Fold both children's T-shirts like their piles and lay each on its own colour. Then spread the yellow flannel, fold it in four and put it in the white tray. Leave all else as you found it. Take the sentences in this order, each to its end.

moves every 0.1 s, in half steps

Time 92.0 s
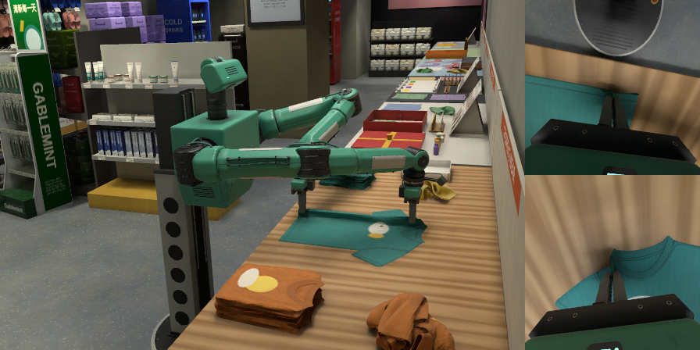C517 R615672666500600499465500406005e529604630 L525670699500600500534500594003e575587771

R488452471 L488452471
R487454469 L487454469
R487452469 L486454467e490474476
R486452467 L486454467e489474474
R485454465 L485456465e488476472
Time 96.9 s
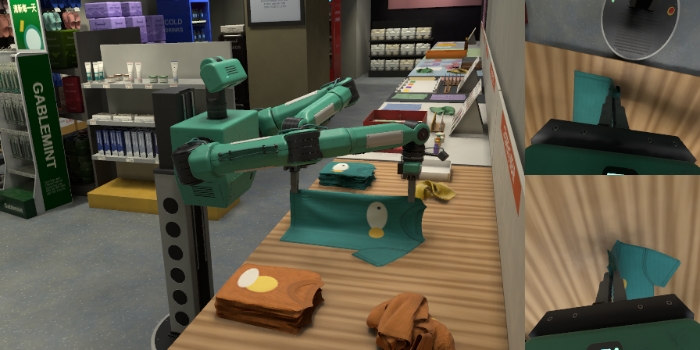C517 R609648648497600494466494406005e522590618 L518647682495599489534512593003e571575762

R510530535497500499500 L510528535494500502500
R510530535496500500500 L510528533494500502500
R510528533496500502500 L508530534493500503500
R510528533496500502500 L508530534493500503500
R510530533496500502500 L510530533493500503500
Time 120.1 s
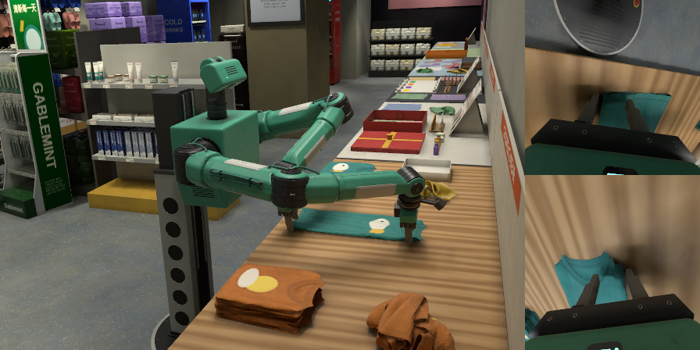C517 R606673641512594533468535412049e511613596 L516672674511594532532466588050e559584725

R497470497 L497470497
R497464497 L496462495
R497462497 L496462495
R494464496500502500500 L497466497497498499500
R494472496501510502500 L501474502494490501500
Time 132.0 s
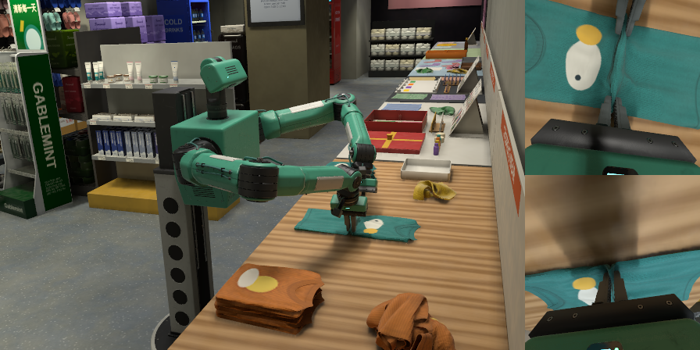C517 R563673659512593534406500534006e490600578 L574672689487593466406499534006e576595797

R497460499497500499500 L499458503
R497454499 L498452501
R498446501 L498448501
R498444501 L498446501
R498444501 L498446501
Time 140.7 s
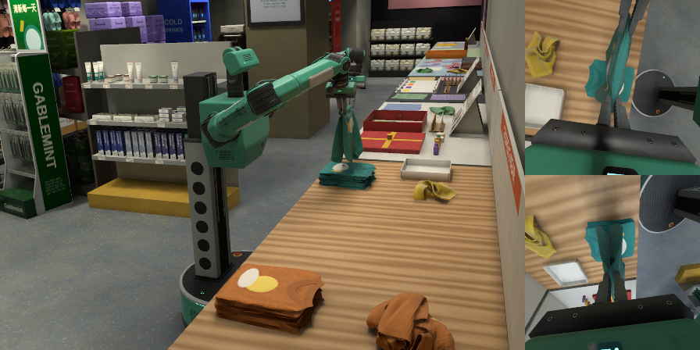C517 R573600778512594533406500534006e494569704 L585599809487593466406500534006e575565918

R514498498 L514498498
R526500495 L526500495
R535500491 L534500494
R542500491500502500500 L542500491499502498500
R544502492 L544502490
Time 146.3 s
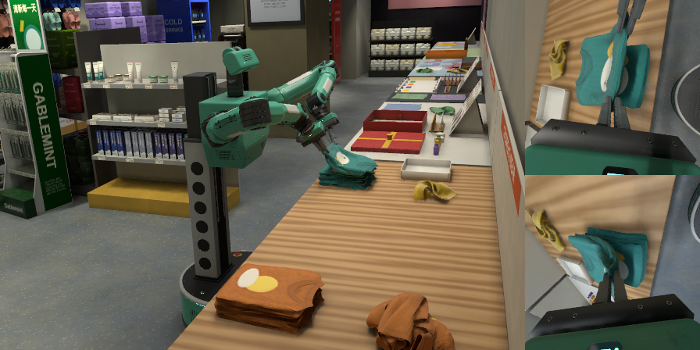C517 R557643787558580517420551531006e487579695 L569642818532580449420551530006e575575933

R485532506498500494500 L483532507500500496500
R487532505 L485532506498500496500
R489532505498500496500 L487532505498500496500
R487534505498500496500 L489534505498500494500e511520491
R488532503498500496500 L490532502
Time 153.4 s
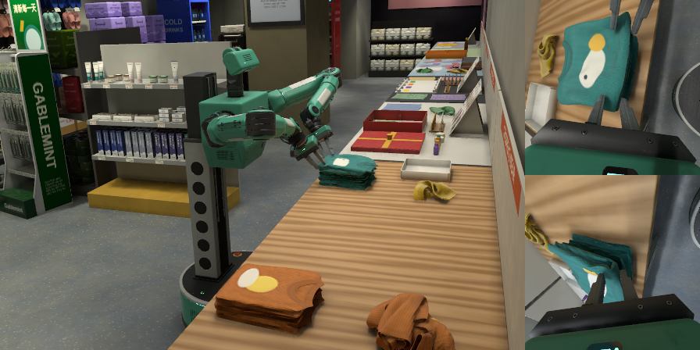C517 R551656789559579516421553530028e491588694 L563655821533579449420553530028e579583930

R477476501504498516500 L482476514506498515500
R481470497505498517500e472468495 L487470516507498517500e483470520
R487460490506498519500 L496462517506498519500e476466525
R492454486509500520500 L502456514506500519500e478474529
R494450485508500518500 L506452515508500518500
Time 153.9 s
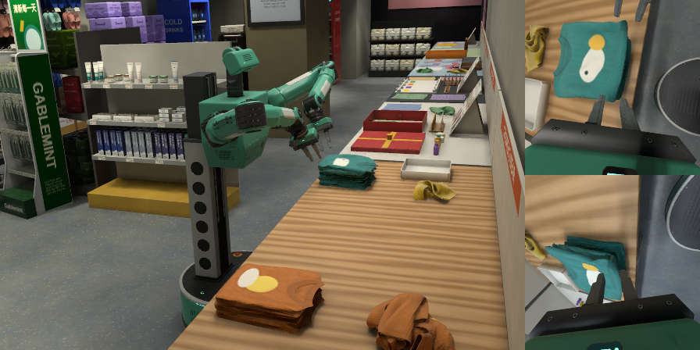C517 R547647787545587522413537531028e482581693 L561646825521586454413538531028e573576936

R496452484506500519500 L506452515508500518500
R499458483506500519500 L508456514506500519500
R503462481506500519500 L514462512506500519500
R511468476506500519500 L524468510508500518500
R523470473506500519500 L533470506505500517500
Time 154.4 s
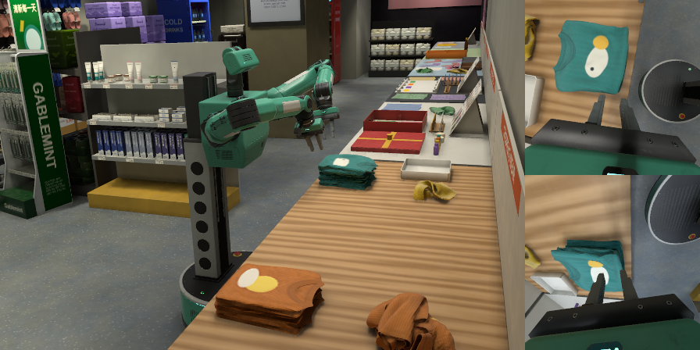C517 R548636781529592528408519533028e477579691 L565635828505592460408520533028e570575942

R532474469507500517500 L542474502505500517500
R539478468507500517500e513502505 L548476499507500517500e509504485
R541482468504500516500 L549480497507500517500e511502480
R538486471503500512500 L544486496505500513500e511504480
R528492479504500509500 L536492498504500509500e511506485
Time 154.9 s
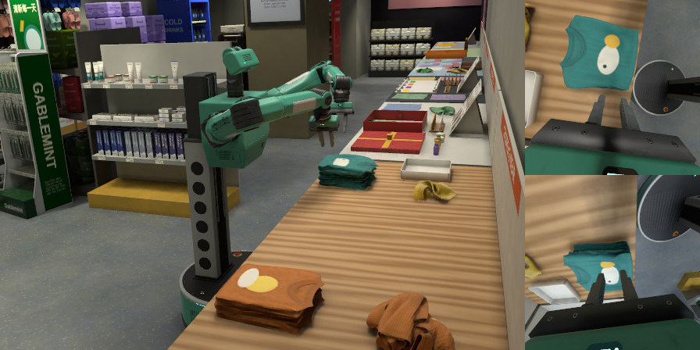C517 R558631773515593533406503534028e480580692 L578630827491593465406503534028e572576939

R518494486502500506500 L523494499502500506500
R508496492 L510496498
R502498499500500500500
hold
hold
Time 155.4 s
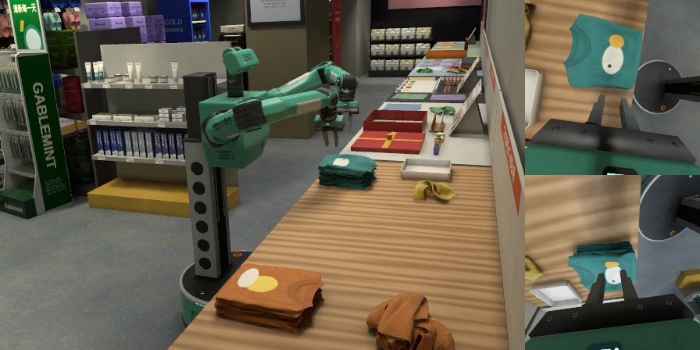C517 R561630771512593534406500533028e482580693 L581629827488593466406500534028e573577937

R507504495500500500512 L510504502500500500512
R517512489 L520512502
R528522484 L532524499
R536530478 L542532497
R540536477498502501500 L545538498
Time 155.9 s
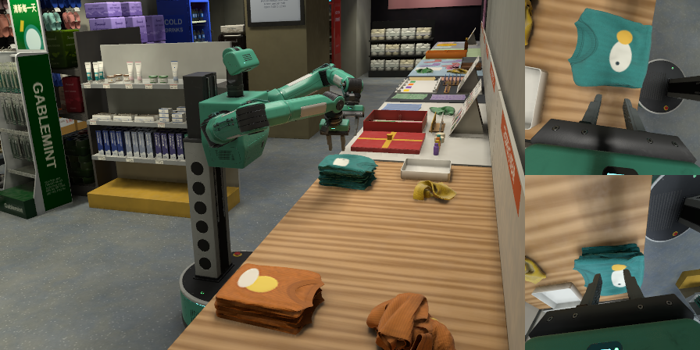C517 R567635767512593535406500533040e485583693 L588634827488593466406500534040e575580936

R538540477 L542542497498498501500
R534542483 L538544497e513518484
R529544486 L534546494e514518481
R525548487 L529548492
R525550492 L525550492
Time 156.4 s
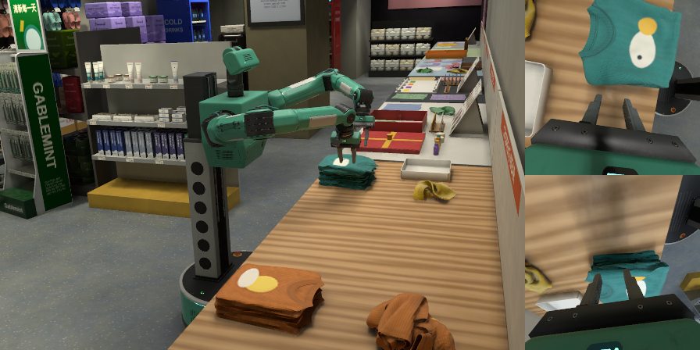C517 R576647762512593534406500534040e491589694 L599647825487593466406500534040e579586933

R522552495 L521552493
R516550497e520522507 L517552493
R510540498e516514506 L511540495
R504526500 L505526496
R502512504 L498512496
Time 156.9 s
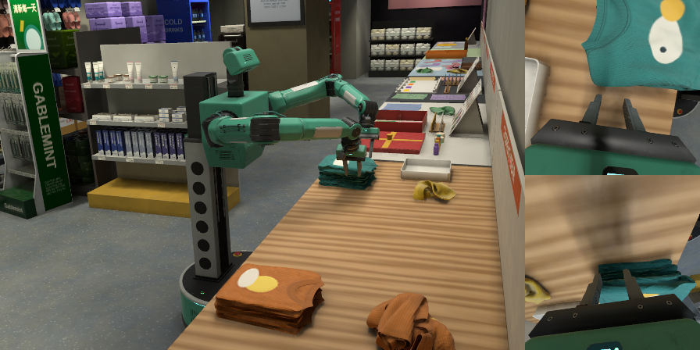C517 R580659761512593534406500534040e495593695 L603658823488593466406500534040e581592930

L496502495
R500498504 L494498492
R501498506 L495498489
R501498508 L495496487
R502498510 L494498485
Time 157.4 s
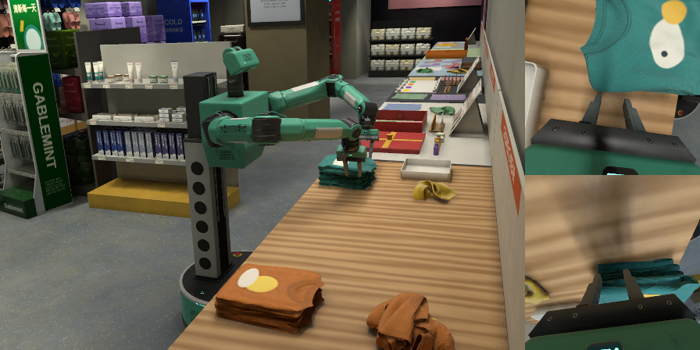C517 R581660762512593534406500534040e496594696 L602659821488593466406500534040e582592927

R502498510 L491498484
R502498510 L491498484
R502498510 L493498483
R502498510 L493498483
R502498510 L493498483e504492479
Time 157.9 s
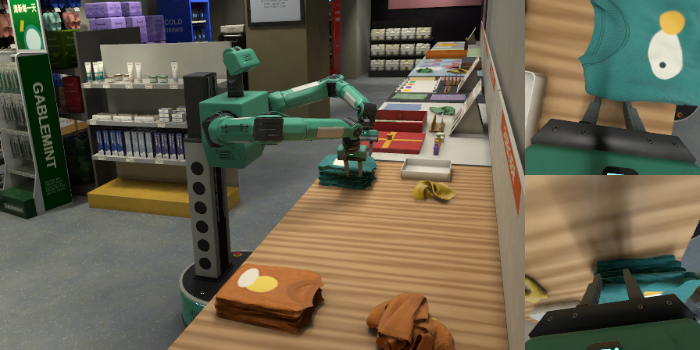C517 R582660765512593534406500534040e498593697 L601659816488593466406500534040e583592924

R500498511 L493498483e504494479
R500498511 L491496484
R502498510 L491498484
R502498510 L491498484
R502498510 L493498483
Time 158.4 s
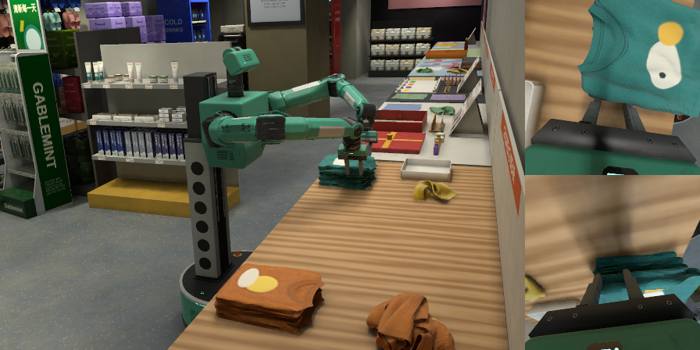C517 R583660768512593534406500534040e500593699 L599659812488593466406500534040e584590919

R499498509 L494498485
R499498509 L493498488
L494498492
R500498504 L496498495
hold
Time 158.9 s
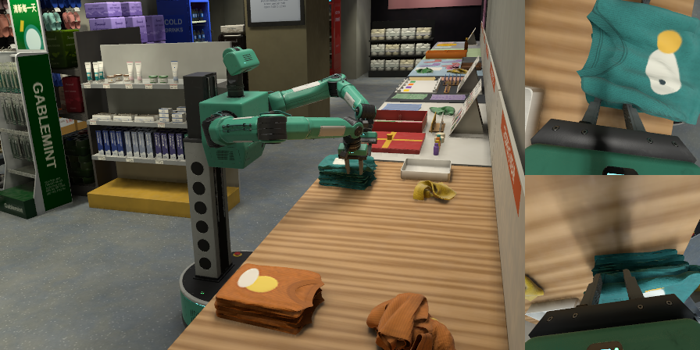C517 R584660769512593534406500534040e501593699 L598659809488593466406500534040e584590917

L497500499
hold
hold
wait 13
R497498493 L502498510
R494498485 L506498519
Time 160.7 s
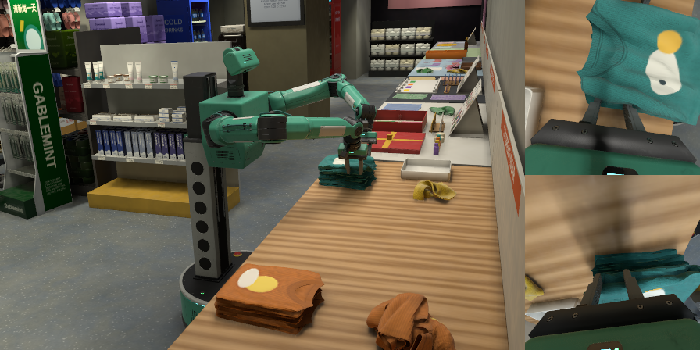C517 R584660769512593534406500534040e500593699 L598659809488593466406500534040e584590917

R490496476 L509496531
R488492471 L510494539
R487488469 L512492545
R486482471e480494489 L512490545
R485468476e478488490 L513484540
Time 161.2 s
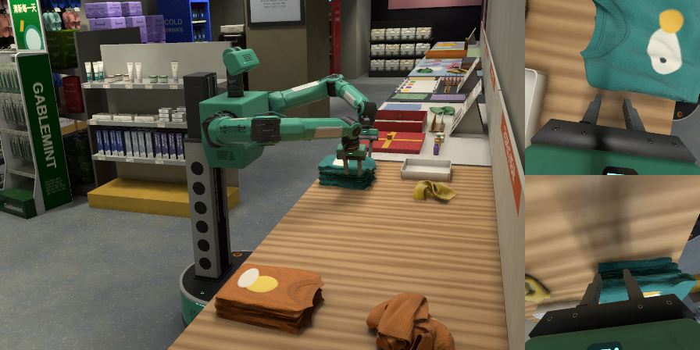C517 R581658762512593534406500534040e494593695 L601658818488593466406500534040e582591926

R483456481e479484492 L509476535
R485450489e482486493 L502460530
R485450495e488484497 L496448526
R486452502e491482499 L492446517
R486454504e492480501 L489448509
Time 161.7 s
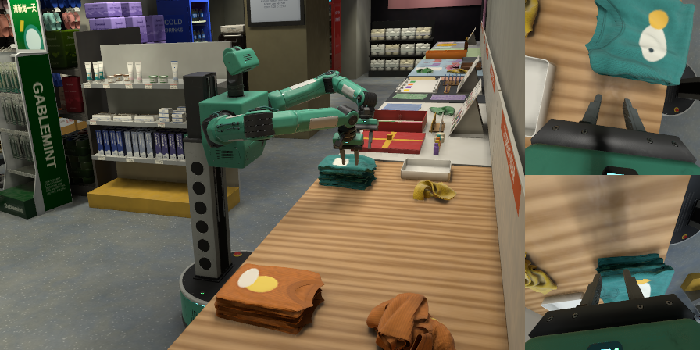C517 R577645759512593534406500534040e489588694 L602647827488593465406500534040e579588933

R485454506 L484448504
R485454506 L482448503
R485454511502500499500 L479448502e493474499
R484456513 L479452502
R484460513 L478454500
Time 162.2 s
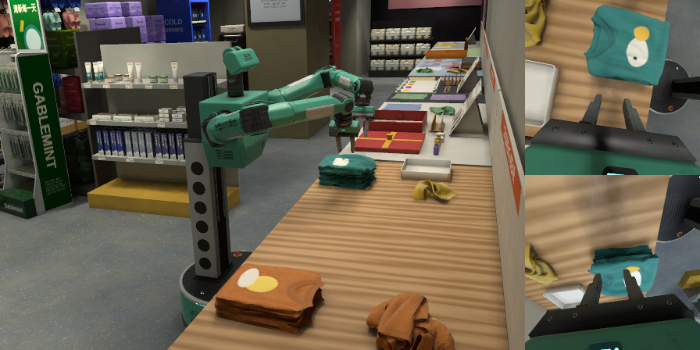C517 R573633761513593534406500534040e487583694 L598634827488593466406500534040e576581935

R486466513 L481462497
R489474511 L486470497
R493482509 L488480498
R496490506 L493490499
L496496500
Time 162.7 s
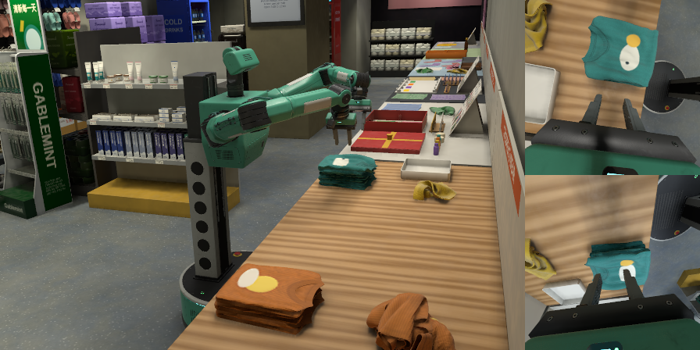C517 R571627763512593534406500534040e486581694 L595627827488593466406500534040e575579935

hold
hold
hold
B501497500
B502492500
B503486500
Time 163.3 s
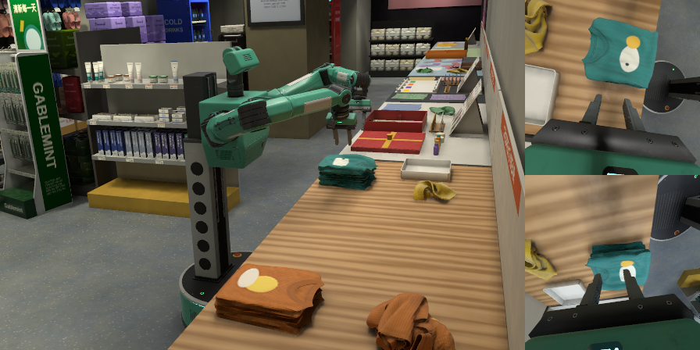C517 R571627762512593534406500534040e486581693 L594627825488593465406500534040e575579934

B504480500
B505474500
B506468500
B508463500
B509458500
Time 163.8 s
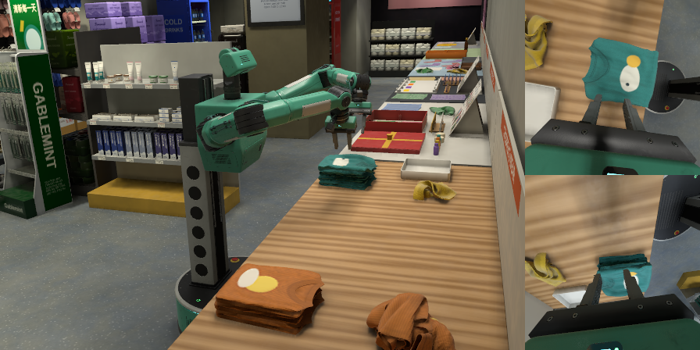C517 R569627745512593534406500534040e483581678 L592627808488593465406500534040e573579918

B510454500
B510450500
B511446500
B512442500
B513439501
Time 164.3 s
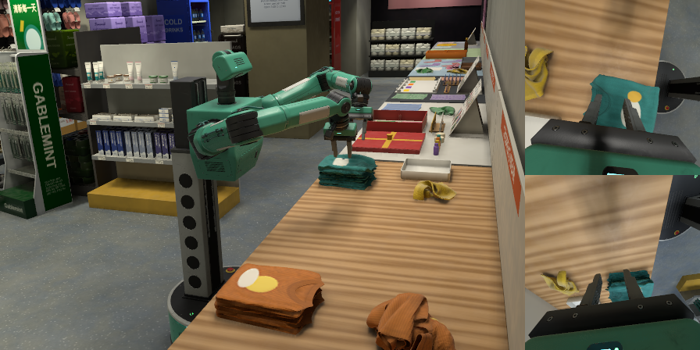C517 R564627715512593534406500534040e479581650 L587627779488593466406500534040e568579890

B514435501
B514432500
B514430499
B515428500
B515429500
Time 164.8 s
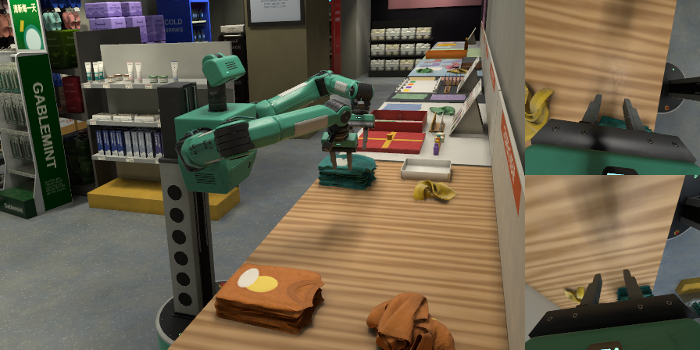C517 R558627677512593534406500534040e474581612 L581627741488593466406500533040e563579853

B515428500
B515428500
B515429500
B515429500
B515431501
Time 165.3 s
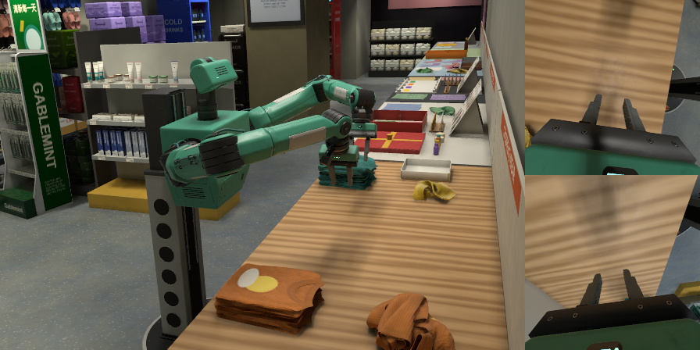C517 R553627638512593534406500534040e468581573 L576627702488593466406500533040e557579814

B514432501
B514434500
B513436500
B512441500
B511445500
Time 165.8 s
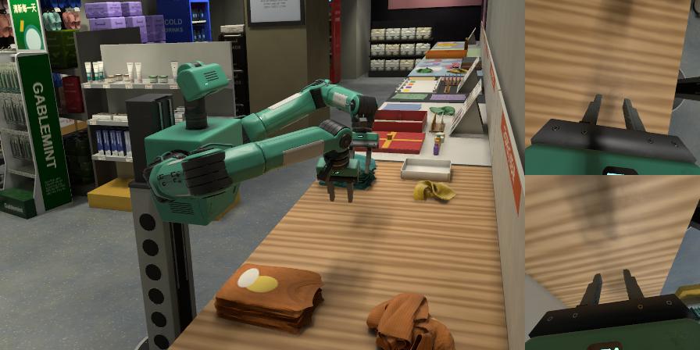C517 R547627603512593535406500534040e463581537 L570627666488593466406500533040e551579778

B511449500
B510452500
B509457500
R498498501 B508462500
B507467500
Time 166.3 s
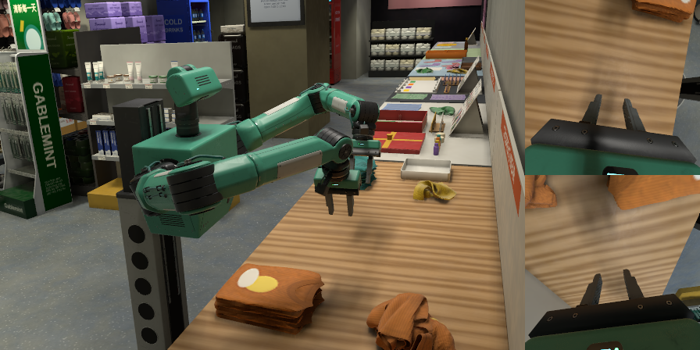C517 R544627579512593535406500534040e459581512 L567627643488593466406500533040e548579753

B506472500
B504478500
B503484500
B502490500
hold
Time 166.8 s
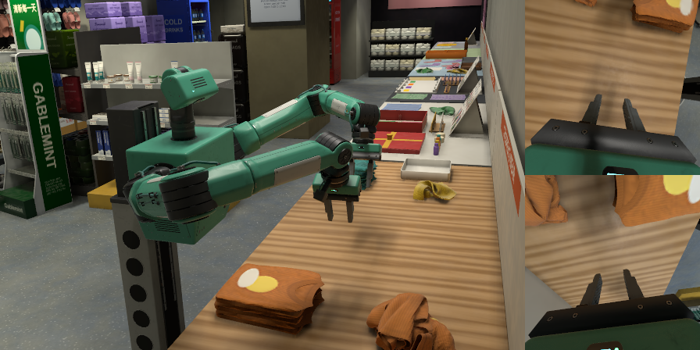C517 R542627570512593535406500534040e457581501 L565627633488593466406500533040e546579742

hold
hold
hold
hold
R502500488
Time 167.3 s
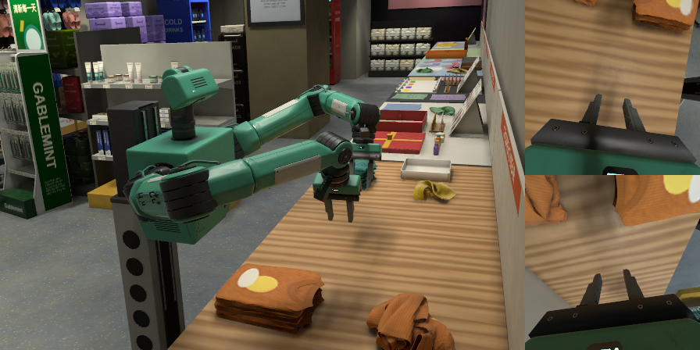C517 R543627570512593534406500534040e457581501 L566627634488593466406500533040e546579742

R505500476
R510498457
R514498442
R518500429
R520502420
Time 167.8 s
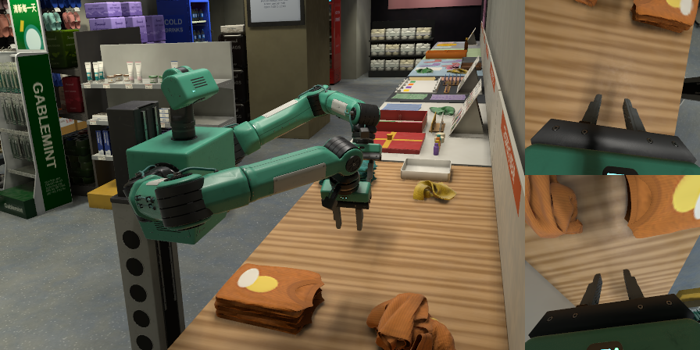C517 R547628555512593535406500534040e455584499 L566627634488593466406500533040e546579742

R522502414
R522500414e502506499
R522500414
R523500416
R522502414
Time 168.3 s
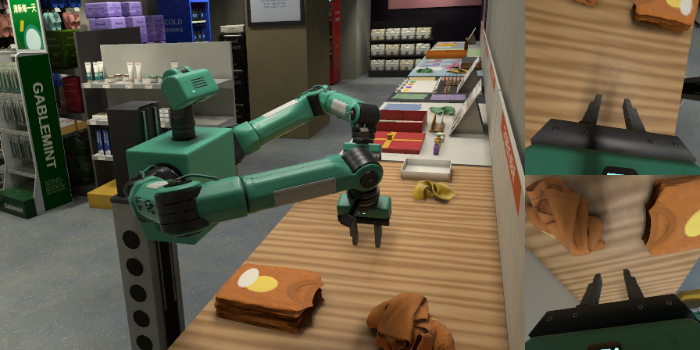C517 R553629531512593535406500534040e454587498 L566627634488593466406500533040e546579742

R524502414
R524500414
R523500416
R523500416
R522500419e539500520
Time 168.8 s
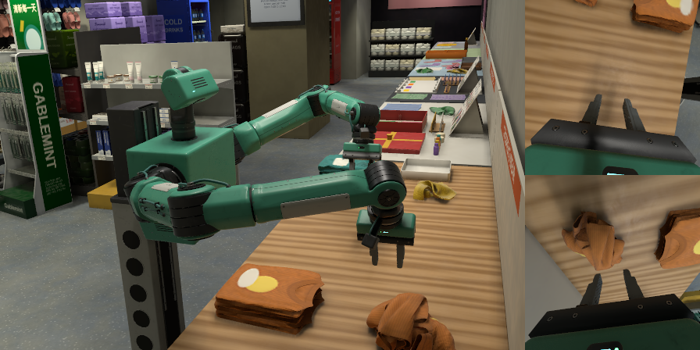C517 R560629507512593535406500534040e460590500 L566627634488593466406500533040e546579742

R519500427
R515498439
R512500456
R509498470
R502498484
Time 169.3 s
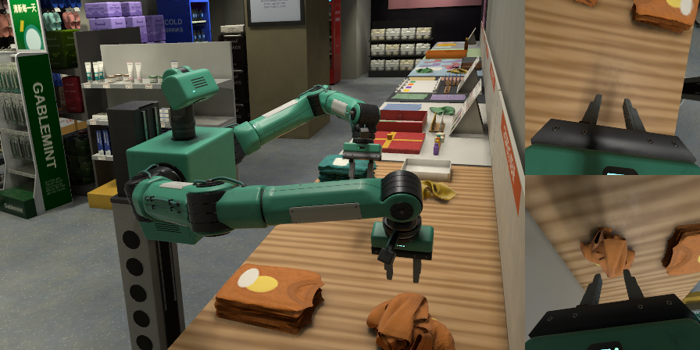C517 R564630494513593535406500534040e468590504 L566627634488593466406500533040e546579742

R498498496
hold
hold
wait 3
R500496504
hold
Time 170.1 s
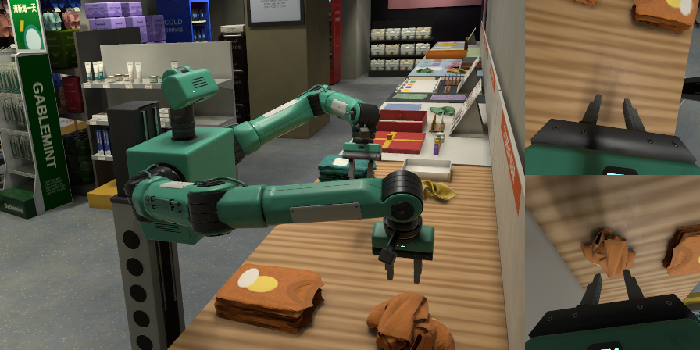C517 R564630494513593534406500534040e469590505 L566627634488593466406500533040e546579742

hold
R496498502
hold
L498500496500498500505
L500504485
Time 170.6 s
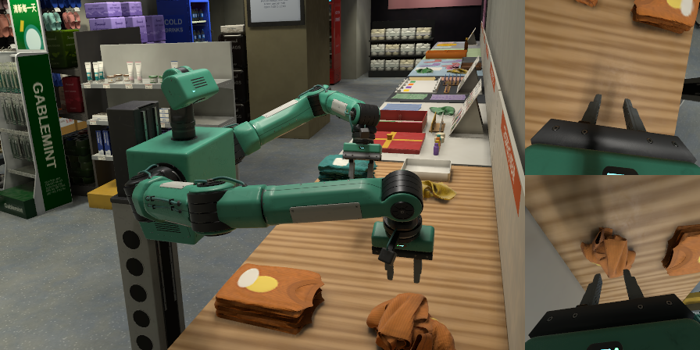C517 R564630494513593534406500534040e469590505 L566627633488593466405500532045e546579742

L501508467500496500500
L502512449500492500500
L502518434502488499500
L504522422502488499500
L506522417499486498500e519494418
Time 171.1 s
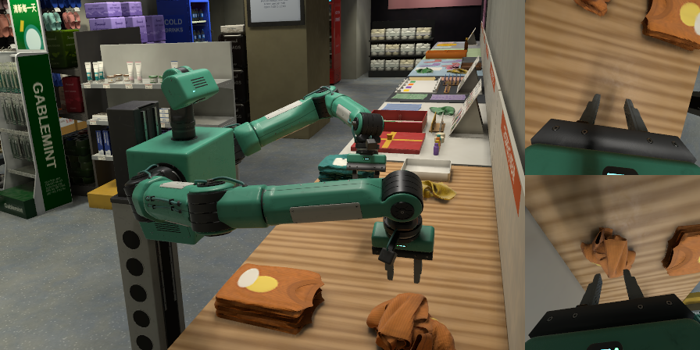C517 R564630494513593534406500534040e469590504 L567632616491593466403499524045e550578728

L507522414499486498500e516496415
L505522415499486498500e513500412
L505522413500486500500e510504411
L507522414500486500500e507506408
L507522414499486498500
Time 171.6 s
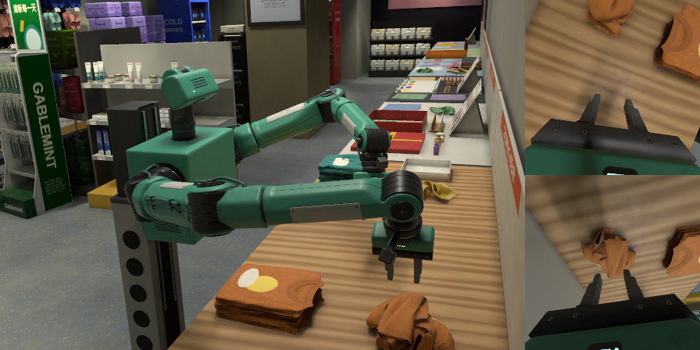C517 R564630494513593534406500534040e469590504 L569639592495594465401499511045e553577704

L505522415499486498500
L505522415499486498500
L505522415499486498500
L505522415499486498500
L506520421500488500500
